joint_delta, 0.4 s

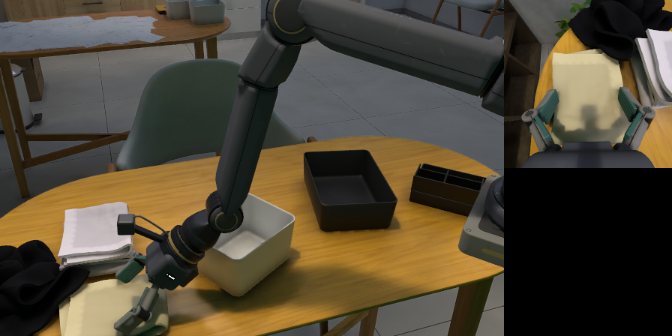R joints -7 73 12 96 147 33 -4, 615 238 25, 52 54 -67, 72 -69 0, 96. Camera 140 576 596, 48 -71 -51, -83 -56 0

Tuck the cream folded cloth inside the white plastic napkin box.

R497508498493501503499500
